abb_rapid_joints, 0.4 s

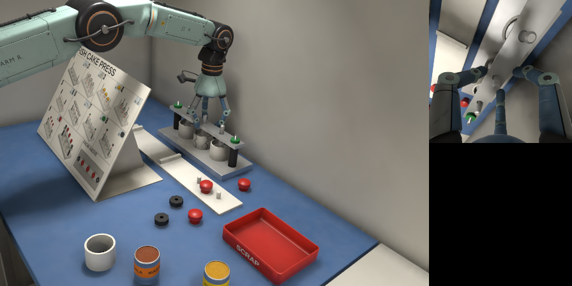R joints 0 60 38 0 76 0, 681 5 100, -1 0 -100, 100 0 -1, 50, tips 0 -35 145, 28 16 144, -28 16 145. Torso joints 295. Base. Camera -19 -799 595, 60 65 -47, 76 -64 9
MoveAbsJ [-0.3,60.2,38.3,0.2,75.6,0.3], vmax, fine, tool0;
g_MoveTo 50.3;
Set_thumb [0.0,-34.9,145.0];
Set_index [28.1,16.4,144.5];
Set_middle [-27.7,16.3,144.8];
Set_torso [294.6];
Set_base [0.0,0.0,0.0];

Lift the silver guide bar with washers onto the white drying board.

MoveAbsJ [-0.3,60.4,38.3,0.2,75.4,0.3], vmax, fine, tool0;
g_MoveTo 64.2;
Set_thumb [0.0,-36.4,146.8];
Set_index [31.5,18.2,146.9];
Set_middle [-31.5,17.7,146.9];
Set_base [-0.1,-0.1,0.0];
